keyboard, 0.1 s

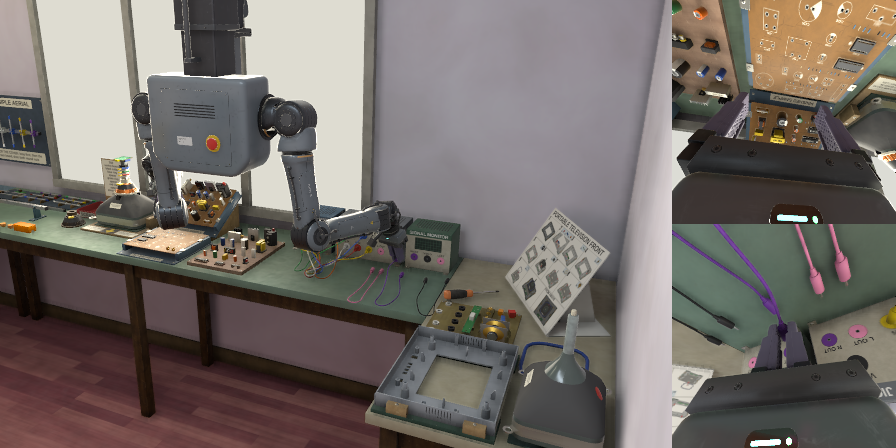R 225 815 2007, 27 92 29, -74 1 67, 13. L -635 703 2249, 16 92 36, -92 0 40, 94. Base. Camera 887, 0 33 95, 100 0 0

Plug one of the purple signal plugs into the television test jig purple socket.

R> a7 w8 q4 x12
